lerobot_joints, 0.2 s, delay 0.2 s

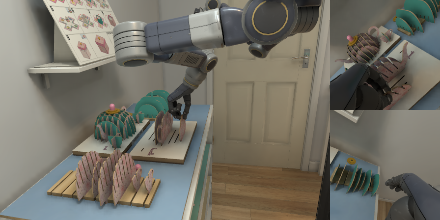R joints 50 71 -51 99 51 -97 27, 540 -270 315, 0 0 -100, 100 0 0, 96, tips 15 -12 123, 21 106 124, 4 106 125, -13 107 122, -28 104 102. L joints 20 81 -110 112 42 -84 112, 406 37 111, -9 -5 -99, -98 -18 10, 0, tips 16 -40 124, 20 -54 124, 4 -52 122, -10 -40 66, -21 -39 60. Torso joints 691. Base. Camera -56 787 436, 56 -77 -32, -82 -57 -6
{"right_j1.pos": 49.9, "right_j2.pos": 70.6, "right_j3.pos": -51.4, "right_j4.pos": 98.6, "right_j5.pos": 51.4, "right_j6.pos": -97.0, "right_j7.pos": 27.0, "right_grip.pos": 100, "right_thumb_x.pos": 14.9, "right_thumb_y.pos": -12.0, "right_thumb_z.pos": 123.1, "right_index_x.pos": 21.1, "right_index_y.pos": 105.6, "right_index_z.pos": 124.2, "right_middle_x.pos": 3.9, "right_middle_y.pos": 106.3, "right_middle_z.pos": 125.3, "right_ring_x.pos": -12.6, "right_ring_y.pos": 106.7, "right_ring_z.pos": 121.6, "right_little_x.pos": -28.2, "right_little_y.pos": 104.3, "right_little_z.pos": 102.2, "left_j1.pos": 20.4, "left_j2.pos": 80.7, "left_j3.pos": -110.1, "left_j4.pos": 111.6, "left_j5.pos": 42.4, "left_j6.pos": -83.6, "left_j7.pos": 111.8, "left_grip.pos": 0, "left_thumb_x.pos": 16.0, "left_thumb_y.pos": -39.8, "left_thumb_z.pos": 124.0, "left_index_x.pos": 20.5, "left_index_y.pos": -54.4, "left_index_z.pos": 123.8, "left_middle_x.pos": 3.9, "left_middle_y.pos": -51.7, "left_middle_z.pos": 121.6, "left_ring_x.pos": -9.7, "left_ring_y.pos": -40.1, "left_ring_z.pos": 66.1, "left_little_x.pos": -20.8, "left_little_y.pos": -39.0, "left_little_z.pos": 59.7, "t1.pos": 691.1, "forward.pos": 0.0, "left.pos": 0.0, "turn_left.pos": 0.0}

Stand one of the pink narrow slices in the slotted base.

{"right_j1.pos": 49.8, "right_j2.pos": 70.6, "right_j3.pos": -51.4, "right_j4.pos": 98.6, "right_j5.pos": 51.4, "right_j6.pos": -97.0, "right_j7.pos": 27.0, "right_grip.pos": 100, "right_thumb_x.pos": 14.9, "right_thumb_y.pos": -12.0, "right_thumb_z.pos": 123.1, "right_index_x.pos": 21.1, "right_index_y.pos": 105.6, "right_index_z.pos": 124.3, "right_middle_x.pos": 3.9, "right_middle_y.pos": 106.3, "right_middle_z.pos": 125.3, "right_ring_x.pos": -12.6, "right_ring_y.pos": 106.7, "right_ring_z.pos": 121.6, "right_little_x.pos": -28.2, "right_little_y.pos": 104.3, "right_little_z.pos": 102.2, "left_j1.pos": 20.2, "left_j2.pos": 79.6, "left_j3.pos": -111.2, "left_j4.pos": 110.7, "left_j5.pos": 41.0, "left_j6.pos": -83.0, "left_j7.pos": 112.2, "left_grip.pos": 0, "left_thumb_x.pos": 17.0, "left_thumb_y.pos": -49.1, "left_thumb_z.pos": 120.8, "left_index_x.pos": 20.2, "left_index_y.pos": -48.6, "left_index_z.pos": 121.4, "left_middle_x.pos": 4.3, "left_middle_y.pos": -47.4, "left_middle_z.pos": 119.2, "left_ring_x.pos": -9.8, "left_ring_y.pos": -40.3, "left_ring_z.pos": 66.1, "left_little_x.pos": -20.5, "left_little_y.pos": -39.0, "left_little_z.pos": 59.8, "t1.pos": 691.2, "forward.pos": 0.0, "left.pos": 0.0, "turn_left.pos": 0.0}
